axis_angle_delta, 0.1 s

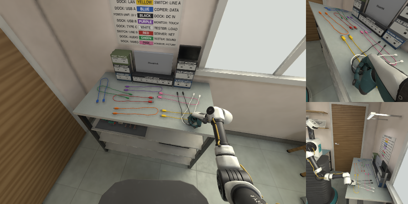R 521 -246 803, -13 26 -96, 89 46 0, 0, tips 18 38 107, 20 52 109, 6 43 74, -10 40 66, -21 39 59. Base. Head 1 46. Camera 78 -2 1499, 68 2 -73, 2 -100 0

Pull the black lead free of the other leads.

position: 0.0 0.0 0.4; thumb: 0.2 1.9 -1.3; index: 0.4 -1.7 -1.4; middle: 0.0 0.0 -0.3; ring: 0.0 0.0 -0.3; little: 0.0 0.0 -0.1
head: 0.0 -0.1
